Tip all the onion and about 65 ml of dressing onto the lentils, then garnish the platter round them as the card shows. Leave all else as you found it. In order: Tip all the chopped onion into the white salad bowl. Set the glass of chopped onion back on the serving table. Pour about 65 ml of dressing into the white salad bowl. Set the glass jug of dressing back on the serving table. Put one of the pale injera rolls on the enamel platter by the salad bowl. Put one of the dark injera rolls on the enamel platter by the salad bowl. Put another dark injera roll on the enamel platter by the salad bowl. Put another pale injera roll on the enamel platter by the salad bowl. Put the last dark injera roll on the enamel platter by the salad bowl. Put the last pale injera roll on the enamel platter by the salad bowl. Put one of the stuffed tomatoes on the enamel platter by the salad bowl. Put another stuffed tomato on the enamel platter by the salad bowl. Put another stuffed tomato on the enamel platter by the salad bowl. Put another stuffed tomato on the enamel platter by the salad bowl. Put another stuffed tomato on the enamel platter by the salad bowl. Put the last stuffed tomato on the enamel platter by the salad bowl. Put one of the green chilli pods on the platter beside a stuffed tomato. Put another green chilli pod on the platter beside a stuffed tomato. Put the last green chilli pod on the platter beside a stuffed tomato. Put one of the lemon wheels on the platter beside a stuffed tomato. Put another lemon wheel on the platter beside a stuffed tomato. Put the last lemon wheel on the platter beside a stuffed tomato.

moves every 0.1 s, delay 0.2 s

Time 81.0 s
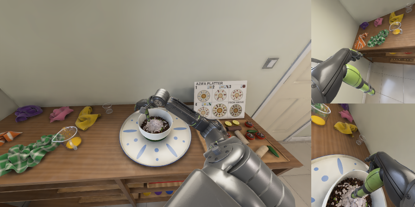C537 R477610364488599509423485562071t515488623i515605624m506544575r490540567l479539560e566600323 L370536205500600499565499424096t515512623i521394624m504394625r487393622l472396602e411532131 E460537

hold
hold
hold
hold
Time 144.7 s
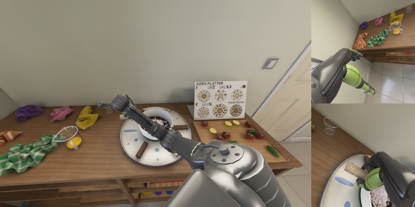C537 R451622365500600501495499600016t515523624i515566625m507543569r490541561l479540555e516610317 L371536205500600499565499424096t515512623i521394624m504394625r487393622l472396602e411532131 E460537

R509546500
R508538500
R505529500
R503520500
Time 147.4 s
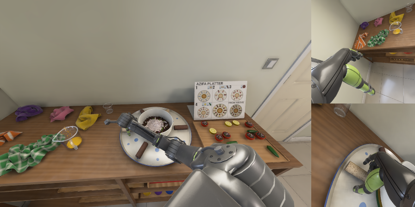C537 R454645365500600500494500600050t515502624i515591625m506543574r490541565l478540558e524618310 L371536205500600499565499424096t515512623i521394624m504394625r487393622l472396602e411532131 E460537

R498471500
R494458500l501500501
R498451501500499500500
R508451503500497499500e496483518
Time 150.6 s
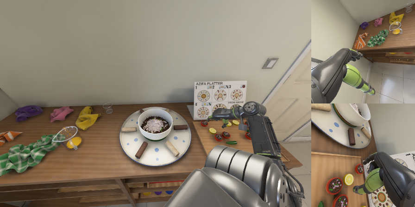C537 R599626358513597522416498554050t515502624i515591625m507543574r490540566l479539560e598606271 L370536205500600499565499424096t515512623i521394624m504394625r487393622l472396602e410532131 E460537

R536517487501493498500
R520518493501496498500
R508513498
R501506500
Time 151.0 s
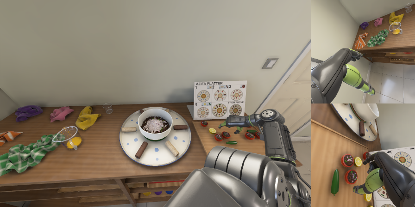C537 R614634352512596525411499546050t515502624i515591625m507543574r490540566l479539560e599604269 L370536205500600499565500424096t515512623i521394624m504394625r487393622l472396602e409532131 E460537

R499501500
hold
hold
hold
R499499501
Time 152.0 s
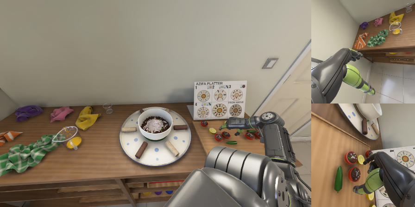C537 R615636352513596525411500545050t515502624i515591625m507543574r490540566l479539560e599605269 L370536205500600499565499424096t515512623i521394624m504394625r487393622l472396602e409532131 E460537

R500516502
R499518502i500494500
R499516501t500504500i500494500
R499510500t500504500i500494500
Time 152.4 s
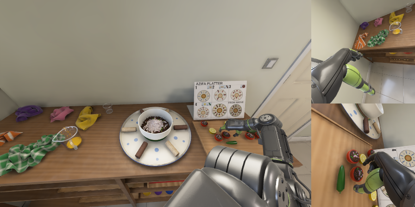C537 R615641352512596525411500545043t515506624i515585625m507543574r490540566l479539560e598606269 L370536205500600499565499424096t515512623i521394624m504394625r487393622l472396602e409532131 E460537

Rt500504500i500495500
Rt500504500i500495500
Rt500504500i500495500
Rt500504500i500495500
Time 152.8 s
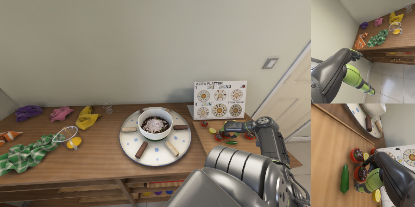C537 R615644352513596525411500545035t515510624i515579625m507543574r490540566l479539560e597607269 L370536205500600499565499424096t515512623i521394624m504394625r487393622l472396602e409532131 E460537

Rt500504500i500495500
Rt500504500i500499500
R499497501t500503500i500497500
R499489501t500504500i500496500m500500497r500501498l500500498
R497478500500499500500i500494499r500500497
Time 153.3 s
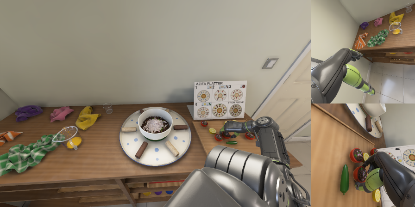C537 R615644352512596525411500545030t515514625i515575625m507543574r490540566l479539560e597607269 L370536205500600499565499424096t515512623i521394624m504394625r487393622l472396602e409532131 E460537

R488468498500496500500t500505499m500500497l500500497
R477462495500493500500t500506499m500500497r500500497
R465464492500489500500l500501498
R456471489499486500500
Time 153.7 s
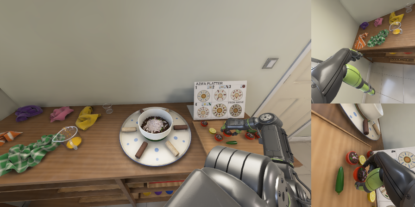C537 R610632351511596526409499540029t515514624i515574625m507543570r490540563l479540557e599605268 L370536205500600499565500424096t515512623i521394624m504394625r487393622l472396602e409532131 E460537

R451477489499484500500
R450480489500483500500
R449483489500483501500e506493497
R448487488499483501500e507491498
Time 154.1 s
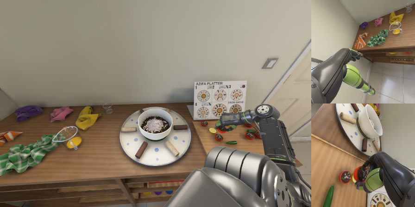C537 R593622347507596528403501522029t515515624i515574625m507543569r490540561l478540556e599605267 L370536205500600499565499424096t515512623i521394624m504394625r487393622l472396602e410532131 E460537

R447491488499482501500e503496504
R446494488500482501500e499500508
R446497488500482501500
R446498489500482501500
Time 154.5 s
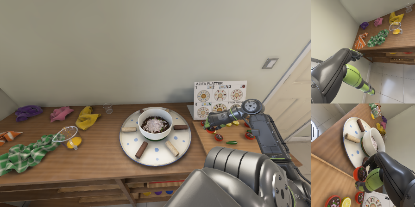C537 R571617342499596528400500496029t515515624i515574625m507543569r490540561l478540556e601602268 L370536205500600499565499424096t515512623i521394624m504394625r487393622l472396602e410532131 E460537

R446500489500482501500
R447501489500482500500
R447503488500483500500
R447505488500483501500
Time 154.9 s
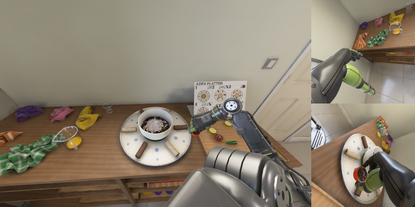C537 R548617336492596527405500470029t515515624i515574625m507543569r490540561l478540556e600602276 L370536205500600499565499424096t515512623i521394624m504394625r487393622l472396602e410532131 E460537

R447507489500483501500
R447509490500482501500
R448512490500483501500
R450516491500484501500
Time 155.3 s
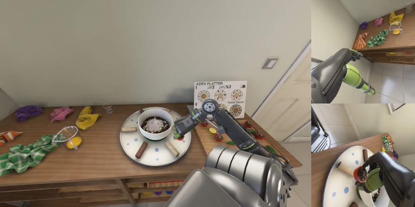C537 R525619330486596524415501447029t515515624i515574625m507543569r490540561l478540556e598599290 L370536205500600499565499424096t515512623i521394624m504394625r487393622l472396602e410532131 E460537

R456525496500486501500
R464534502500488501500
R477538507500492501500
R490536510
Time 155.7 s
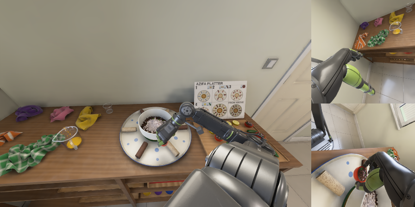C537 R505628327481596520430501429029t515515624i515574625m507543569r490540561l478540556e591597305 L370536205500600499565499424096t515512623i521394624m504394625r487393622l472396602e410532131 E460537

R498530508
R500522503
R500512501
Rt499504500i501495500m500501499r500501499
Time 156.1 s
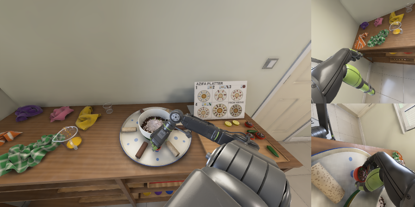C537 R500642330479596519433500426029t515515624i515574625m507543569r490540561l478540556e587602304 L370536205500600499565499424096t515512623i521394624m504394625r487393622l472396602e410532131 E460537

hold
hold
R501499500
Rt500504500i500496500
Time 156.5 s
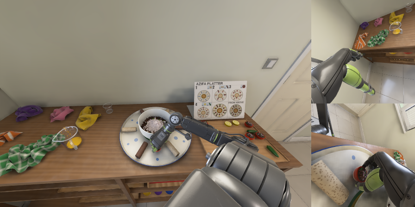C537 R500644330479596519433500426029t514514624i515574626m507544568r490541561l478540555e587603304 L370536205500600499565499424096t515512623i521394624m504394625r487393622l472396602e410532131 E460537

Rt500501500i500499500
Rt500499500i500501500
Rt500497500i500503500
Rt500495500i500505500
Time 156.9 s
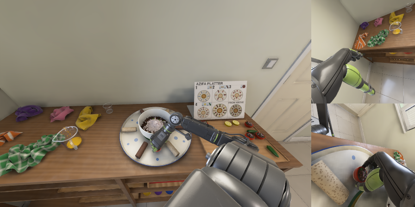C537 R500644330479596519433500426031t514513624i515575626m507544568r490541561l478540555e587603304 L370536205500600499565499424096t515512623i521394624m504394625r487393622l472396602e410532131 E460537

Rt500485500i500517500m500500503r500500502l500500501
Rt501490500m500499504l500499503
Rt501494500i500510499m500499505r500500503
R500498500l501499503
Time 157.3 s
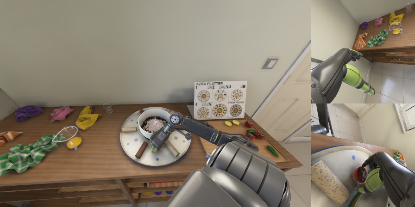C537 R500644330479596519433500426049t514502625i515589626m507544570r490541562l478540557e587603304 L370536205500600499565499424096t515512623i521394624m504394625r487393622l472396602e410532131 E460537

R500490500t500501500r500500502
R500478499m500500501r500500502
R502465494
R506458491499502500500r500499501
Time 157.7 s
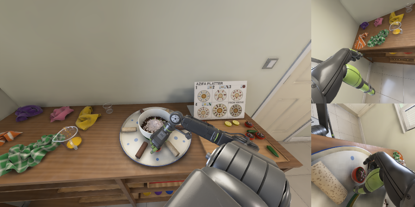C537 R500638329479596519433500426050t515502625i515591625m507543574r490541565l479539560e588601305 L370536205500600499565499424096t515512623i521394624m504394625r487393622l472396602e410532131 E460537

R521467497498508499500
R536480508498515499500e523492476
R543491517498518499500e520502467
R545499521498518499500e514507466
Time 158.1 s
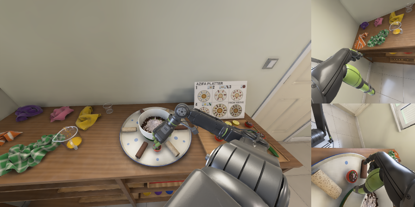C537 R509626329482596520425500434050t515502625i515591625m507543574r490540566l479539560e596595301 L370536205500600499565499424096t515512623i521394624m504394625r487393622l472396602e410532131 E460537

R545502522498519498500e510508468
R545503521497519498500
R546503519497519498500
R546503517498519499500
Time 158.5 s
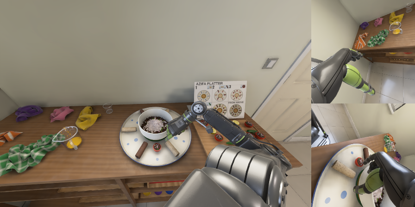C537 R528626338489597521410499457050t515502625i515591625m507543574r490540566l479539560e600598288 L370536205500600499565499424096t515512623i521394624m504394625r487393622l472396602e410532131 E460537

R546503515498519499500
R547503514497518499500
R546503513497518499500
R546503512498519499500
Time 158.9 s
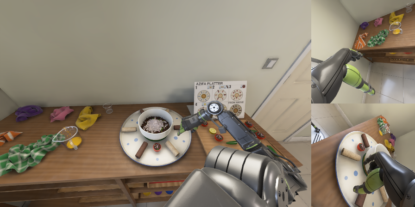C537 R548627344495598519401498483050t515502625i515591625m507543574r490540566l479539560e601600278 L370536205500600499565499424096t515512623i521394624m504394625r487393622l472396602e410532131 E460537

R546503511498519499500
R546503510497518500500
R546502510497518500500
R545502510498518500500
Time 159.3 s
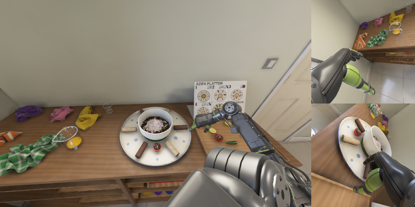C537 R571628349500599515401498514050t515502625i515591625m507543574r490540566l479539560e602601272 L370536205500600499565499424096t515512623i521394624m504394625r487393622l472396602e410532131 E460537

R546502509498519500500
R546502507497519500500
R546502506497518500500e505493497
R546501506498518500500
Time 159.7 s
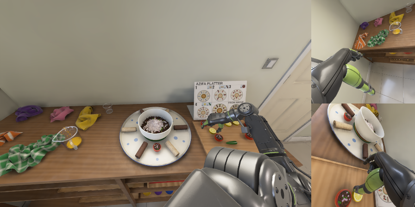C537 R591629352502599511409498541050t515502625i515591625m507543574r490540566l479539560e603600270 L370536205500600499565499424096t515512623i521394624m504394625r487393622l472396602e410532131 E460537

R546501505498518500500
R546501505498518500500
R546502504498518500500
R547502502498519501500
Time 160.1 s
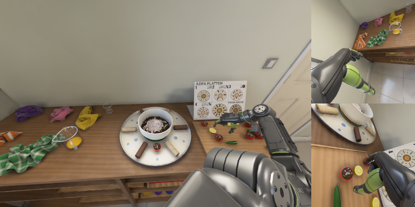C537 R611630354503600507423498564050t515502625i515591625m507543574r490540566l479539560e605597270 L370536205500600499565500424096t515512623i521394624m504394625r487393622l472396602e409532131 E460537

R547502499498519501500
R547501498498518501500
R548501496498518501500
R547501495499518501500
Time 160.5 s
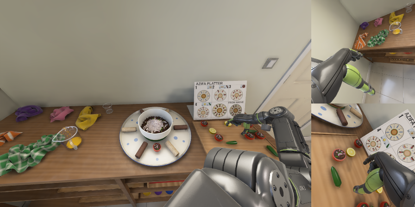C537 R629631353502600503441499581050t515502625i515591625m507543574r490540566l479539560e606593273 L370536205500600499565499424096t515512623i521394624m504394625r487393622l472396602e409532131 E460537

R546502495499518501500
R542502496499516500500
R529507497499511500500
R514511498499506500500
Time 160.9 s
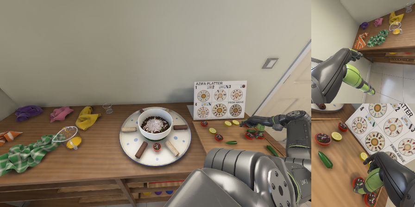C537 R649633351500600501464499593050t515502625i515591625m507543574r490540566l479539560e608587278 L370536205500600499565499424096t515512623i521394624m504394625r487393622l472396602e409532131 E460537

R504508500
R500502501
R499499501500500499500
hold
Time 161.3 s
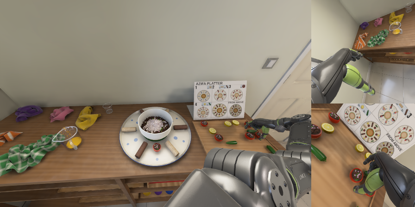C537 R653636350499600500469499595050t515502625i515591625m507543574r490540566l479539560e608586280 L370536205500600499565499424096t515512623i521394624m504394625r487393622l472396602e409532131 E460537

R499500500t500504500i500494500
R499507500
R498514501i500494500
R498517501t500504500i500494500
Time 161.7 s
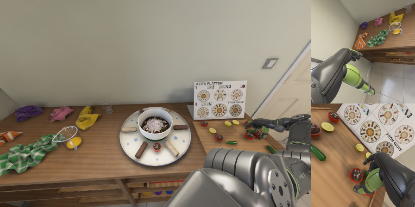C537 R653637351500600500469500595045t515505625i515587625m507543574r490540566l479539560e608587281 L370536205500600499565499424096t515512623i521394624m504394625r487393622l472396602e409532131 E460537

R498515501i500494500
R499509500500500499500t500503500i500495500
Rt500503500i500495500
Rt500503500i500495500
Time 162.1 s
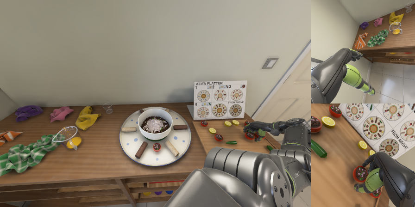C537 R653644351500600500469500595038t515508625i515580625m507543574r490540566l479539560e606589282 L370536205500600499565499424096t515512623i521394624m504394625r487393622l472396602e409532131 E460537

Rt500503500i500495500
Rt500504500i500495500
Rt500504500i500495500
Rt500504500i500495500
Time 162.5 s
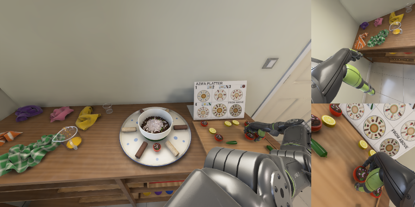C537 R653644351500600500469500595030t515513625i515574625m507543574r490540566l479539560e606589282 L370536205500600499565499424096t515512623i521394624m504394625r487393622l472396602e409532131 E460537

Rt500502500i500498500
Rt501504499i501497499m500500498r500500498l500500498
R499497500m500500497r500500497
R499489500t501506499i501495499m500500497l500500497
R497479502t500505500i500495500m500500497r499500498
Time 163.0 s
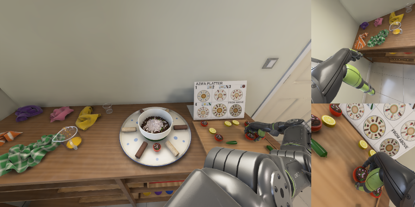C537 R653644351500600500469500595029t515514624i516573625m507543572r491540564l479539558e607589282 L370536205500600499565499424096t515512623i521394624m504394625r487393622l472396602e409532131 E460537

R488470508500498500500r499501498l500501498
R477468515500497500500m500501498
R466475523500495500500e501500497
R459484527500494500500
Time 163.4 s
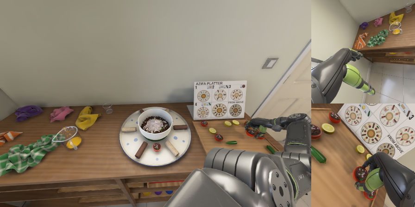C537 R648633354501600501467500594029t515514624i515572626m507543569r490541562l479540556e608588279 L370536205500600499565499424096t515512623i521394624m504394625r487393622l472396602e409532131 E460537

R456488530500493500500
R455490530500493501500
R454491528500493501500
R453491527500493500500
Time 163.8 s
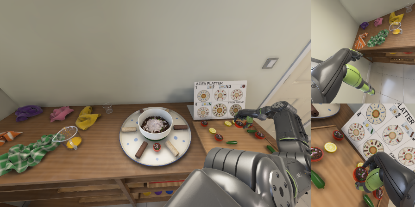C537 R631627366501600500458500591029t515514624i515572626m507544569r490541561l478540556e607589282 L370535205500600499565499424096t515512623i521394624m504394625r487393622l472396602e409532131 E460537

R453492525501493500500
R452494524501493500500
R451495522500493501500e496497514
R450496521500493501500e496495516
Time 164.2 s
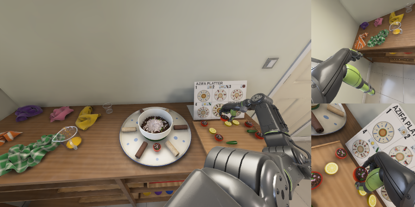C537 R608625378501600501447500585029t515514624i515572626m507544569r490541561l478540556e604590288 L370535205500600499565499424096t515512623i521394624m504394625r487393622l472396602e409532131 E460537

R450497521500492500500e495495517
R450498520500492500500e495494517
R449497519501493500500
R449497518501493501500
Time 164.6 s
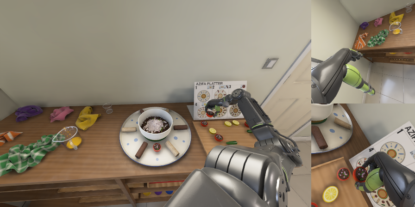C537 R590624385501600500439500579029t515514624i515572626m507544569r490541561l478540556e603587295 L370536205500600499565499424096t515512623i521394624m504394625r487393622l472396602e410532131 E460537

R449499517500493501500
R449500516500493500500
R448500516501493500500
R449500515501493501500
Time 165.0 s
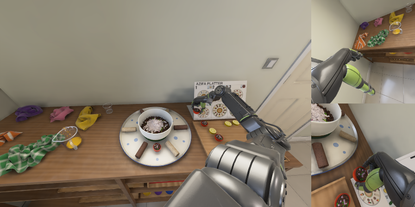C537 R568624393501600500431500572029t515514624i515572626m507544569r490541561l478540556e599583304 L370536205500600499565499424096t515512623i521394624m504394625r487393622l472396602e410532131 E460537

R454501513500494501500
R459502511500494501500
R461502510500494501500
R459503509501495500500e476514519
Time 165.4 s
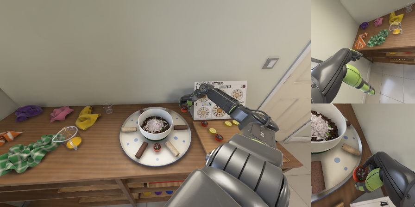C537 R546625399500600500423500564029t515514624i515572626m507544569r490541561l478540556e594576315 L370536205500600499565499424096t515512623i521394624m504394625r487393622l472396602e410532131 E460537

R456504508501495500500e470525517
R451506507500493501500
R449507507500493501500
R447508505501493500500
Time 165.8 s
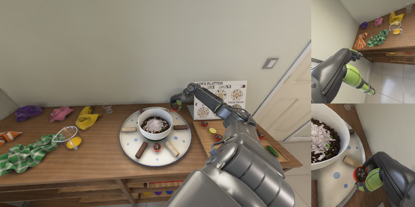C537 R529627402500600500419500558029t515514624i515572626m507544569r490541561l478540556e581584323 L370536205500600499565499424096t515512623i521394624m504394625r487393622l472396602e410532131 E460537

R448509503501493500500
R449510502501493500500
R452512502500494500500
R464518502500496500500
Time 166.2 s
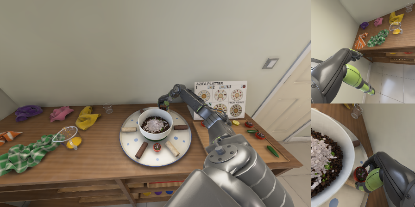C537 R504632404500600500412500548029t515514624i515572626m507544569r490541561l478540556e565591329 L371536205500600499565499424096t515512623i521394624m504394625r487393622l472396602e410532130 E460537

R479523501501497501500
R492523500
R499519499500500500500
R501511499
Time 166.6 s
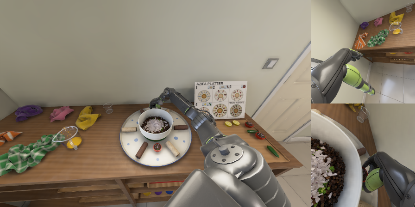C537 R496641404500600501411499545029t515514624i515572626m507544569r490541561l478540556e555594330 L371536205500600499565499424096t515512623i521394624m504394625r487393622l472396602e410532130 E460537

hold
hold
R501498499
Rt499503500r500500499
Rt500501500i500499500r500500499
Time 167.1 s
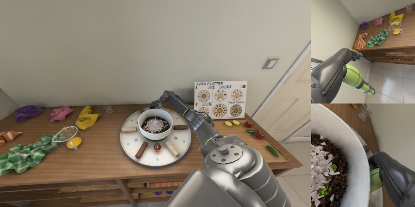C537 R496644404500600500411500545029t515514624i515572626m507544569r490541561l478540556e554595330 L371536205500600499565499424096t515512623i521394624m504394625r487393622l472396602e410532131 E460537

Rt500499500i500501500r500500501
Rt501497500i500504500r500500501
Rt500495500i500505500
Rt500485500i500519500m500500503r500500502l500500502
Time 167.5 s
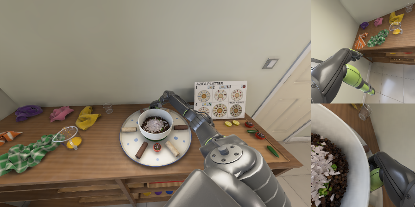C537 R496644404500600500411500545031t515513624i515574626m507544569r490541562l478540556e554595330 L371536205500600499565499424096t515512623i521394624m504394625r487393622l472396602e410532131 E460537

Rt500490500i500516500m500499504l500499503
Rt500495499m500499504r500500502
R501497500m500500503r500500502l501499502
R501489499t500501500r500500502
